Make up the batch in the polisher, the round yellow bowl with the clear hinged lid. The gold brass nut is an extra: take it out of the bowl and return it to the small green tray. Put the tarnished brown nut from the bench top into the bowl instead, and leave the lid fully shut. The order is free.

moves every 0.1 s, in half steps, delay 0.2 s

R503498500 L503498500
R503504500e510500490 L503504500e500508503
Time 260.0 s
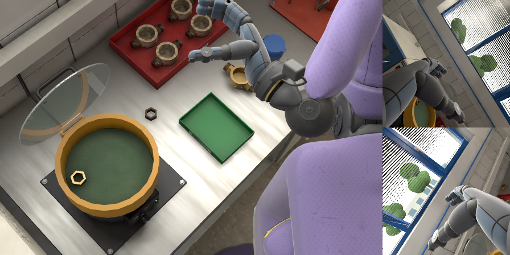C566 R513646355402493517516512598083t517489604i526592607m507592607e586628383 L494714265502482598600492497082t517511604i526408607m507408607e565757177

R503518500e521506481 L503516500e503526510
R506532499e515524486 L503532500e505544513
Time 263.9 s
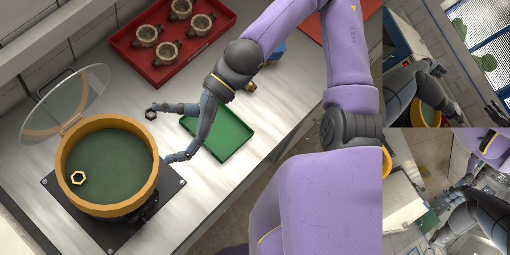C566 R498704338404517478526525406083t517489604i526592607m507592607e586694419 L494729265502483598600491497082t517511604i526408607m507408607e566775182

R474472509396514474500
R471480521398514475500
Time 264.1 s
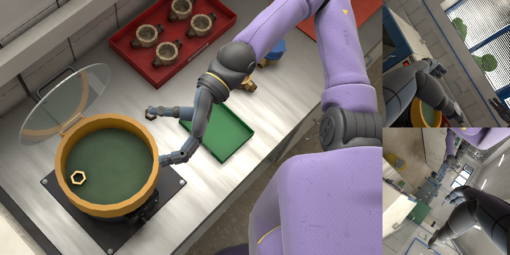C566 R495700337404517476521483404083t517489604i526592607m507592607e584703420 L494729265502483598600491497082t517511604i526408607m507408607e566775182

R468488531399514473500e483590493
R466500537400514471500e484582488
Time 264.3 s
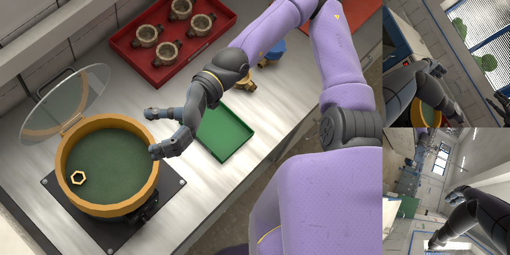C566 R492698338405517474513445417083t517489604i526592607m507592607e582713420 L494729265502483598600491497082t517511604i526408607m507408607e566775182

R464516541403514471500e481582482
R463528542406516470500e481580479
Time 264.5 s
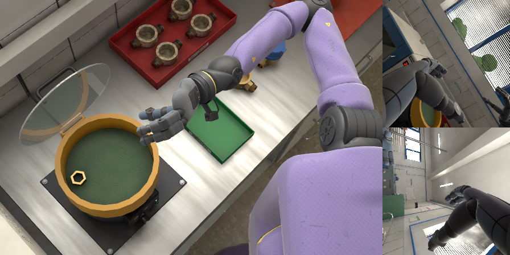C566 R488698342406518472501417444083t517489604i526592607m507592607e581722419 L494729265502483598600491497082t517511604i526408607m507408607e566775182

R466542542410516468500e481574475
R469556537414516469500e482570473
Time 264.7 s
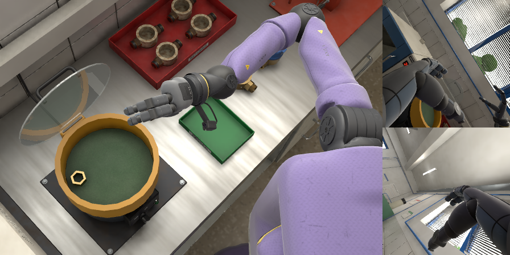C566 R483700347406518470489403478083t517489604i526592607m507592607e579731416 L494729265502483598600491497082t517511604i526408607m507408607e567775182

R474568530420518468500e481568467
R478576521426518470500e481562467
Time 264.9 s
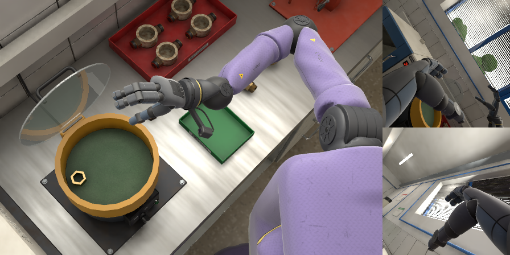C566 R479706351407519469476404512083t517489604i526592607m507592607e577738413 L494729265502483598600491497082t517511604i526408607m507408607e567775182

R484582513431518469500e481556465
R489588505440520467500e482554463
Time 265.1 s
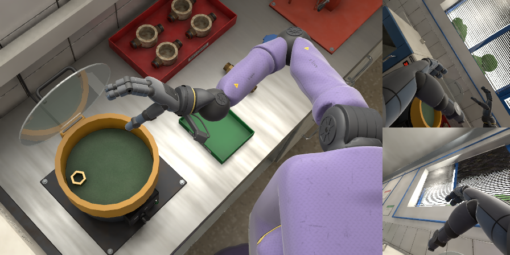C566 R476714355408521468466416542083t517489604i526592607m507592607e575745410 L494729265502483598600491497082t517511604i526408607m507408607e566775182

R496594499455520466500e486548464
R504598498468522465500e493544465
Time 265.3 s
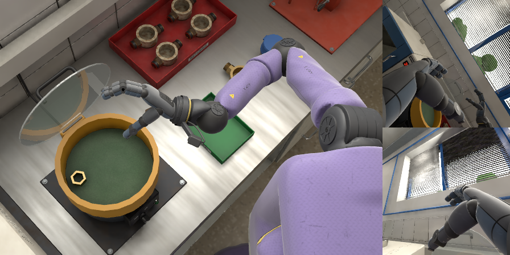C566 R474724356408524469461434564083t517489604i526592607m507592607e574751406 L494729265502483598600491497082t517511604i526408607m507408607e566775182

R511598495478520465500e496538468
R517592490483518466500e496534470
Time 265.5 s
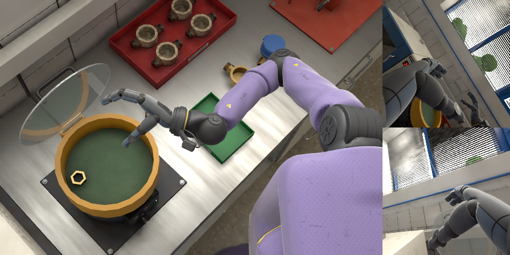C566 R473736356410532471458450576083t517489604i526592607m507592607e573756402 L494729265502483598600491497082t517511604i526408607m507408607e567775182

R521586488484516467500e495532472
R523576484487514469500e497528473
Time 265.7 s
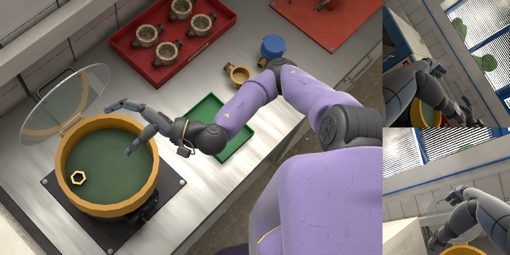C566 R475747355413542475458462582083t517489604i526592607m507592607e573760399 L494729265502482598600491497082t517511604i526408607m507408607e567775182

R523566484490512473500e498524474 L503496500
R526558484493510475500e499520477
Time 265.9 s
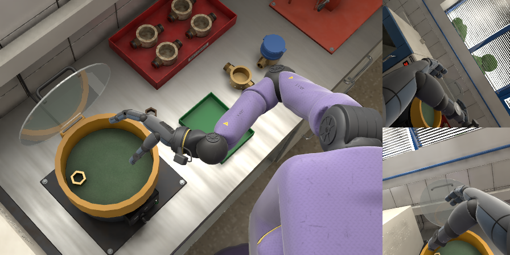C566 R477756354417551477459472587083t517489604i526592607m507592607e573763396 L494729265502483598600491497082t517511604i526408607m507408607e566775182

R525548486495508479500e498516482
R522538486495506482500e499514484
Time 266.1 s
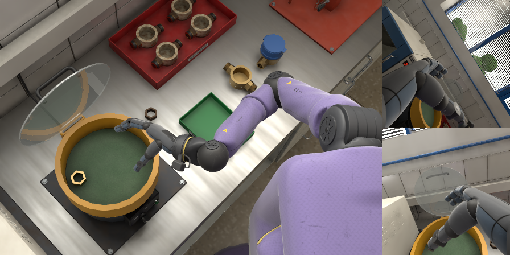C566 R479764352421558479460479589083t517489604i526592607m507592607e573765394 L494729265502483598600491497082t517511604i526408607m507408607e566775182

R518528488496504485500e499512487
R514520490497504490500e498508489
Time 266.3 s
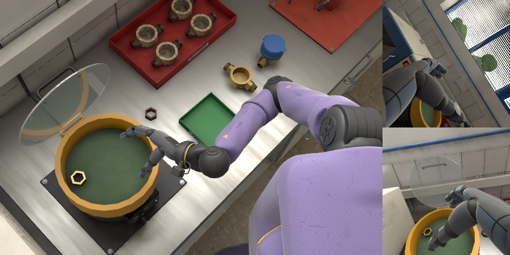C566 R482769350426563480461484591083t517489604i526592607m507592607e573767392 L494729265502483598600491497082t517511604i526408607m507408607e566775182

R509512494497502493500
hold
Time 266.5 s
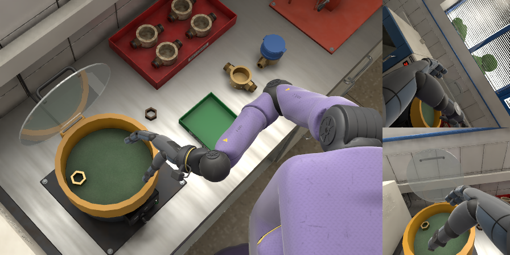C566 R484773349429567480462487592083t517489604i526592607m507592607e573768391 L494729265502483598600491497082t517511604i526408607m507408607e566775182

R503498500
hold
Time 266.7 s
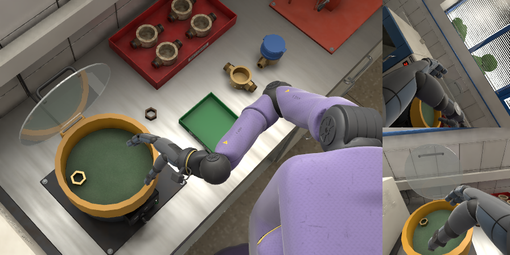C566 R484774349430568479462489592083t517489604i526592607m507592607e573768391 L494729265502482598600491497082t517511604i526408607m507408607e566775182

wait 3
R506496499
R506494499
hold
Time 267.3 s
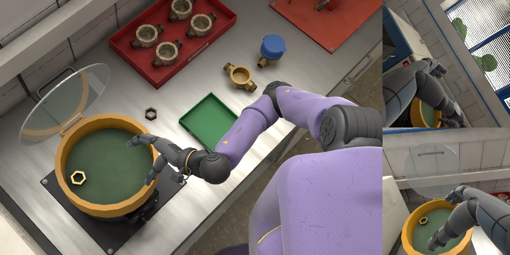C566 R484774349430568479462489592083t517489604i526592607m507592607e573768391 L494729265502483598600491497082t517511604i526408607m507408607e567775182

hold
hold
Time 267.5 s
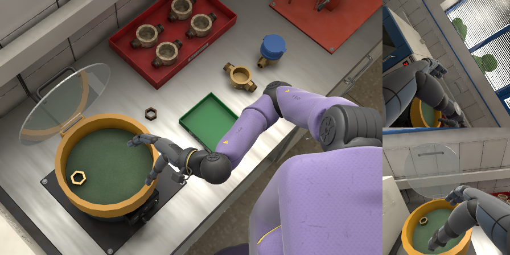C566 R485774349430568479462489592083t517489604i526592607m507592607e573768391 L494729265502483598600491497082t517511604i526408607m507408607e567775182

R493504503t500504501i500497500m500498500
R482512505t500514503i500490501m500494501
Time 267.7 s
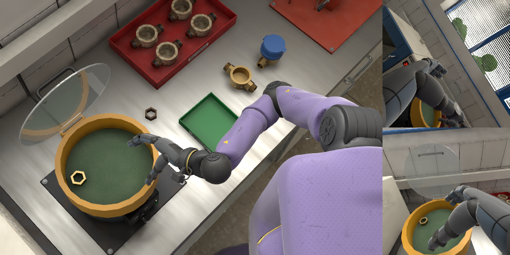C566 R485774349430568479462489592083t517489604i526592607m507592607e573768391 L494729265502483598600491497082t517511604i526408607m507408607e567775182

R467524509t500504501i500495500m500495500
R454534514t500506501i500497500m500499500
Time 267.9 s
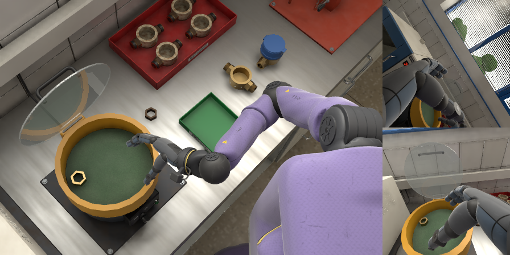C566 R483775349430568479462489592080t517493605i526589607m507589607e573768390 L494729265502483598600491497082t517511604i526408607m507408607e567775182

R441542517t500516501i500489500m500496500
R436550518t500503500i500492500m500492500e471504482
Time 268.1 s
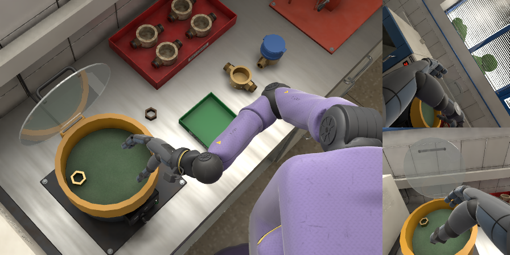C566 R477779351430568479462489592074t517497606i526586607m507586607e571768389 L494729265502483598600491497082t517511604i526408607m507408607e567775182

R434554517t500500499i500491500m500491500e468504480
R438554515502500501500t500496498i500497499m500497499e468504475
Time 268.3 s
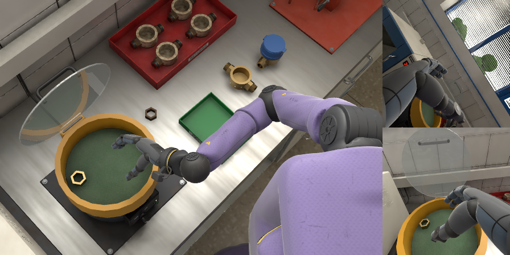C566 R470785353430568479462489592060t517506607i526581607m507581607e568769387 L494729265502483598600491497082t517511604i526408607m507408607e566775182

R449548510t500500499i500498500m500498500
R460538508t500501500i500498500m500499500
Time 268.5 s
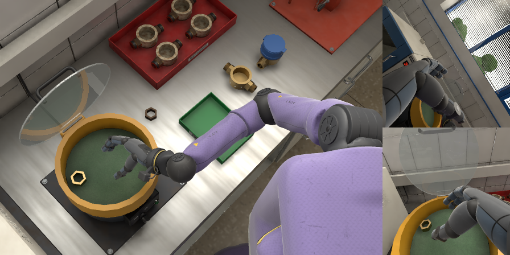C566 R462791354430568480462489592060t517502606i526578607m507578607e565769384 L494729265502483598600491497082t517511604i526408607m507408607e566775182

R475528504t500513500i500489499m500494500
R487518501t500506501i500496500m500498500
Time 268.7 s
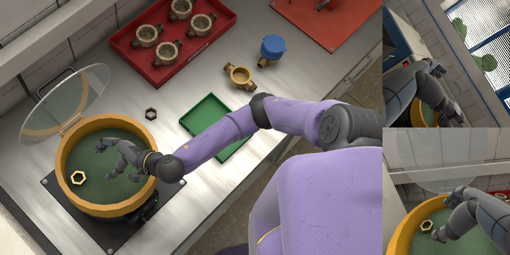C566 R457796355430568480462488592059t517503606i526577607m507577607e562770382 L494729265502482598600491497082t517511604i526408607m507408607e567775182

R496506499t500499500i500501500m500501500
hold
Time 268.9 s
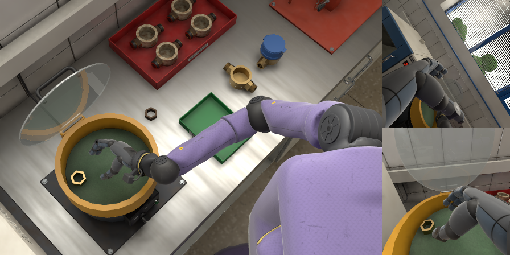C566 R455798355430568480462488592047t517510606i526572607m507572607e562771380 L494729265502483598600491497082t517511604i526408607m507408607e567775182

hold
R503498500
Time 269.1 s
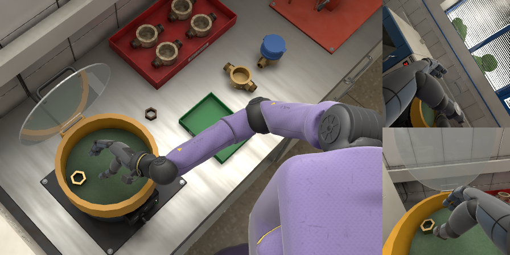C566 R455799356430568480462488592054t517506606i526575607m507575607e561771380 L494729265502482598600491497082t517511604i526408607m507408607e567775182

Ri500499500
R497502498i500500499
R489508495i500500499
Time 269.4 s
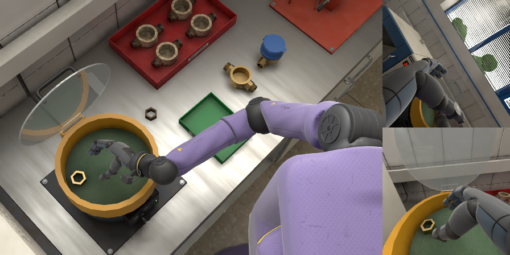C566 R455799356430568480462488592056t517504606i526576607m507576607e561771380 L494729265502482598600491497082t517511604i526408607m507408607e567775182

R479516492i500501500
R471524489t500502500i500498500m500498500
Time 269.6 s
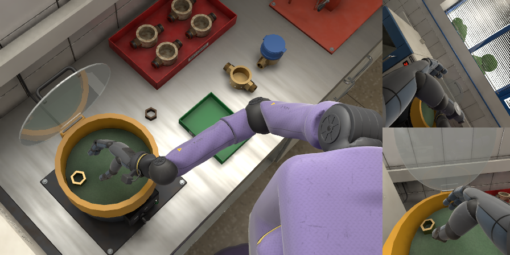C566 R454799355430568480462488592056t517504606i526576607m507576607e560771379 L494729265502483598600491497082t517511604i526408607m507408607e567775182

R465530487t500508500i500493500m500496500
R462534488500498500500t500502500i500498500m500498500
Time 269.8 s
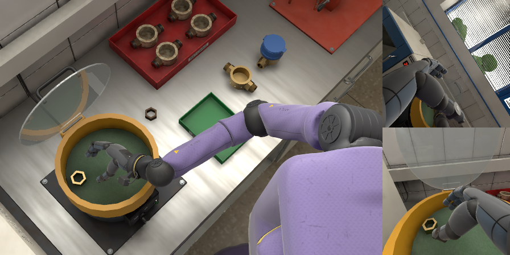C566 R451802354430568480462488592057t517504606i526576606m507576606e558771376 L494729265502483598600491497082t517511604i526408607m507408607e567775182

R465532490t501512499i500491499m500495499e464494467
R472528490t500498500i500501500m500501500e468494473
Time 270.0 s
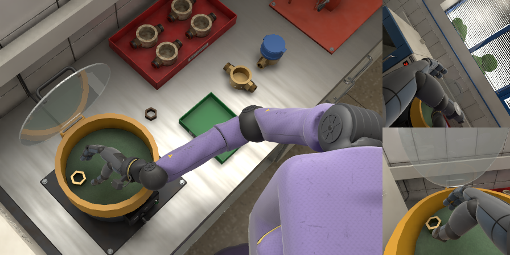C566 R447806353430568480462488592050t517508606i526573606m507573606e554772371 L494729265502483598600491497082t517511604i526408607m507408607e567775182

R483522493
R491518496t500504500i500494501m500494501
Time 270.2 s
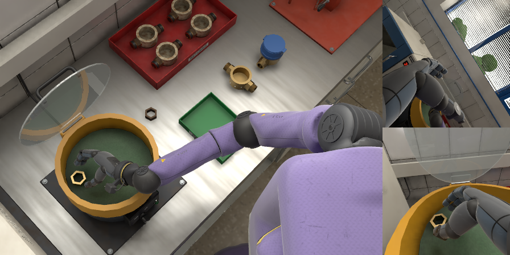C566 R443810352430568479461488592044t517512606i526571606m507571606e551771368 L494729265502482598600491497082t517511604i526408607m507408607e567775182

R494512498t500504500i500497500m500498500
R496506499t501516498i500489498m500494499
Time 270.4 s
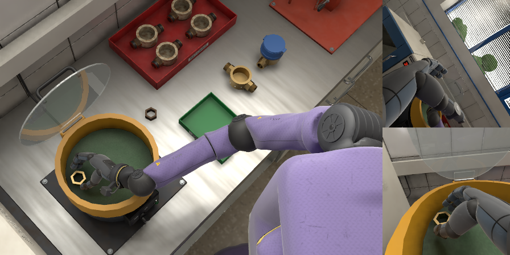C566 R441812351430568479461488592048t517508606i526573606m507573606e550771366 L494729265502483598600491497082t517511604i526408607m507408607e567775182

Rt500504500i500494500m500494500
Rt500498500i500495500m500500501
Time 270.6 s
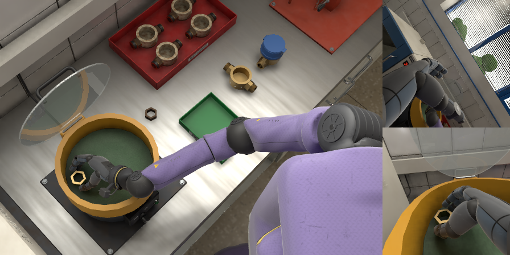C566 R440814351430568479461488592040t517513606i526568607m507568607e549771365 L494729265502483598600491497082t517511604i526408607m507408607e567775182

Rt499503500i500498500m500499500
Rt501520496i500489497m500495499
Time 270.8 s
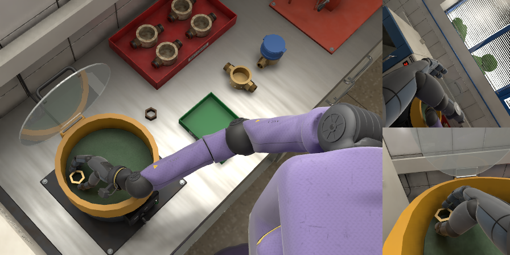C566 R440814351430568479461488592035t517515606i526566607m507566607e549771365 L494729265502482598600491497082t517511604i526408607m507408607e567775182

Rt502534489i500479492m500490497
Rt503537485i500475490m500487496
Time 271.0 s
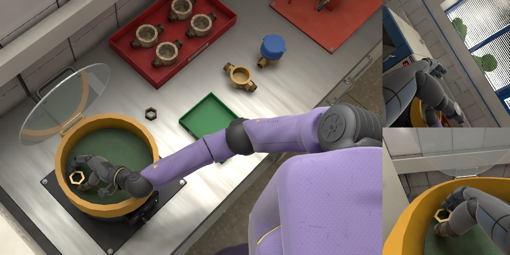C566 R440814351430568479461488592036t517514606i526566607m507566607e549771365 L494729265502482598600491497082t517511604i526408607m507408607e567775182

Rt502535486
Rt502532486i500476490m500487496
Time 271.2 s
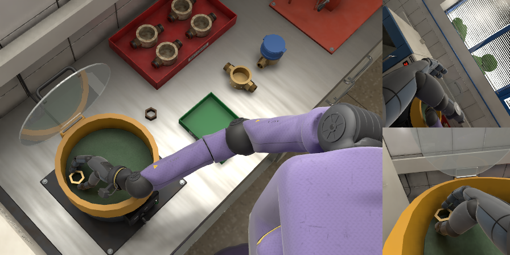C566 R440814351430568479461488592032t518518605i526565606m507565606e549771365 L494729265502482598600491497082t517511604i526408607m507408607e567775182

R504496501t504529487i500475490m500485496
R506488502t504527489i500477491m500486496
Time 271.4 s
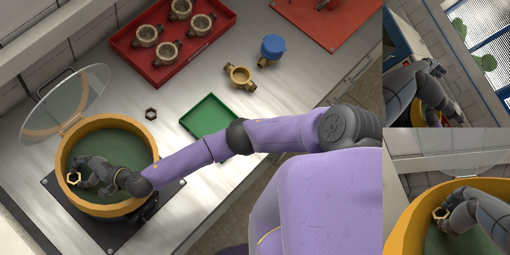C566 R440814351430568479461488592023t517525604i526563606m507563606e549771365 L494729265502482598600491497082t517511604i526408607m507408607e567775182

R511478505t504522492i500480493m500488497
R522458511500502500500t504518494i500483494m500490497
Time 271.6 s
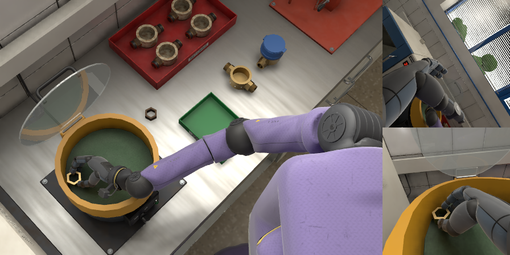C566 R440814351430568479461488592023t516525604i526563606m507563606e549771366 L494729265502482598600491497082t517511604i526408607m507408607e567775182

R533442516500504500500t503515496i500485496m500492498
R550432523500506500500t503512497i500487496m500493498
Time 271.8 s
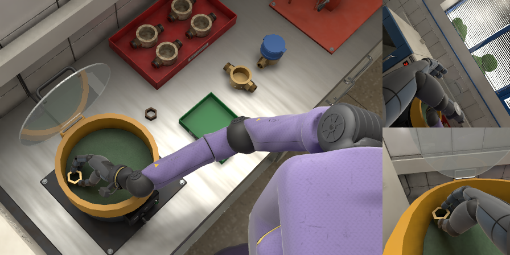C566 R442811351430568479462489592023t517524604i526563607m507563607e551771369 L494729265502482598600491497082t517511604i526408607m507408607e567775182

R563430529500508500500t502510498i500489497m500494499e542492559
R574438537500508500500t502509498i500491498m500496499e547488562
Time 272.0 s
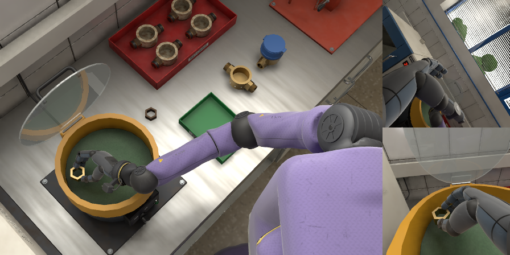C566 R446804354430569481463489592024t517523605i526563607m507563607e556771374 L494729265502482598600491496082t517511604i526408607m507408607e567775182

R583450541500508500500t502508498i500493498e556488559
R590462546500510500500t502509498m500497499e565486558
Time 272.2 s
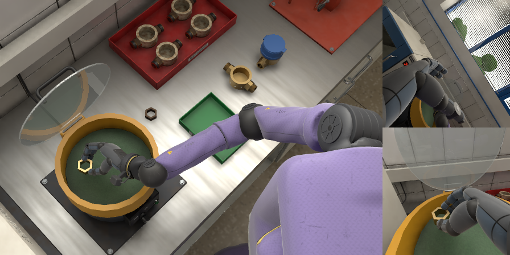C566 R453797357429569483466489593025t517522605i526562607m507562607e561770381 L494729265502482598600491496082t517511604i526408607m507408607e567775182

R593472548500510500500t502511498i500492498m500496499e569482556
R595484550500510500500t502513497i500490497m500495499e571476555
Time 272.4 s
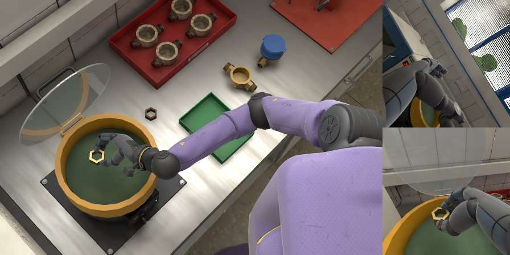C566 R462792362429569485469489594025t518522605i526563607m507563607e568768388 L494729265502482598600491496082t517511604i526408607m507408607e567775182

R596496551500510500500t502515496i500489496m500494498e574470552
R595504552500510500500t502514496e573464549
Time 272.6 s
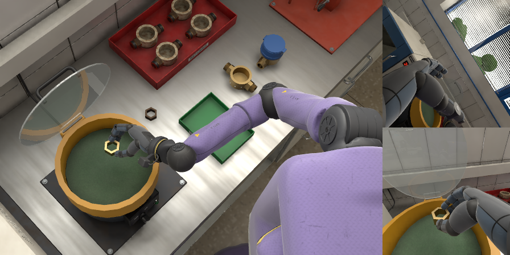C566 R473790368429569488473489596025t518522605i526563607m507563607e576766394 L494729265502482598600491496082t517511604i526408607m507408607e567775182

R594510551500510500500t502513496m500495498e571458545
R592518550500512500500e567454540
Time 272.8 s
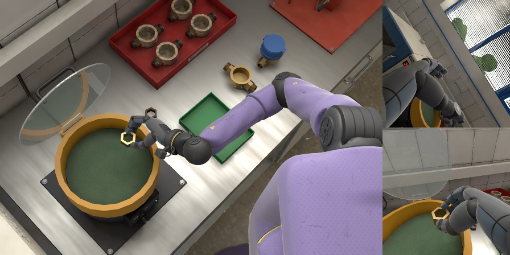C566 R483790374428569490476489597025t518522605i526563607m507563607e584761400 L494729265502483598600491496082t517511604i526408607m507408607e566775182

R593524548500512500500e562450537
R589532548500510500500t502516495i500487496m500493498e567460523
